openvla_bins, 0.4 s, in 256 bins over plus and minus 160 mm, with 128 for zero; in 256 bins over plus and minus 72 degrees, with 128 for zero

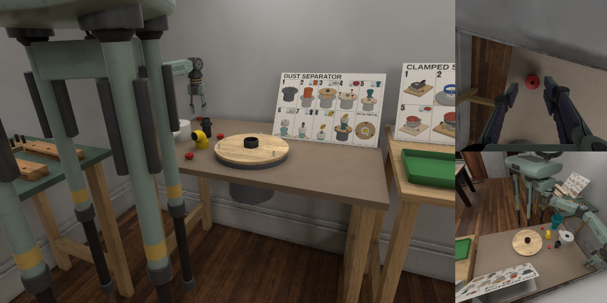R -162 -226 1501, 4 92 39, 98 3 -17, 48. Base. Camera 437, -5 -92 -40

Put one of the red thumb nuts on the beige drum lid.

132 144 135 128 118 124 102 128 128 128
